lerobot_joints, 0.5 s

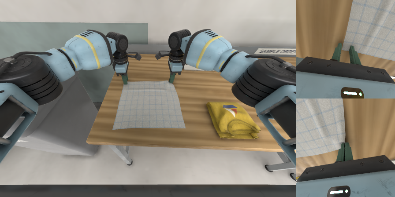R joints 122 11 -87 47 87 -92 -55, 675 -132 26, -2 -1 -100, 100 1 -2, 1. L joints 124 11 -95 46 94 -86 -54, 683 129 17, 1 -1 -100, -100 -1 -1, 25. Torso joints 306. Base. Head 0 50. Camera 222 0 402, 64 0 -77, 0 -100 0
{"right_j1.pos": 121.8, "right_j2.pos": 11.0, "right_j3.pos": -86.9, "right_j4.pos": 46.8, "right_j5.pos": 87.3, "right_j6.pos": -92.0, "right_j7.pos": -54.6, "right_grip.pos": 1, "left_j1.pos": 124.2, "left_j2.pos": 10.5, "left_j3.pos": -95.1, "left_j4.pos": 46.0, "left_j5.pos": 94.0, "left_j6.pos": -86.1, "left_j7.pos": -54.1, "left_grip.pos": 23, "t1.pos": 306.0, "forward.pos": 0.0, "left.pos": 0.0, "turn_left.pos": 0.0, "pan.pos": 0.0, "tilt.pos": 49.9}

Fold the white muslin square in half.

{"right_j1.pos": 121.8, "right_j2.pos": 10.8, "right_j3.pos": -86.9, "right_j4.pos": 46.5, "right_j5.pos": 87.3, "right_j6.pos": -92.0, "right_j7.pos": -54.8, "right_grip.pos": 0, "left_j1.pos": 123.4, "left_j2.pos": 10.4, "left_j3.pos": -95.2, "left_j4.pos": 45.5, "left_j5.pos": 93.6, "left_j6.pos": -85.6, "left_j7.pos": -54.3, "left_grip.pos": 23, "t1.pos": 306.0, "forward.pos": 0.0, "left.pos": -0.2, "turn_left.pos": 0.0, "pan.pos": 0.0, "tilt.pos": 49.9}
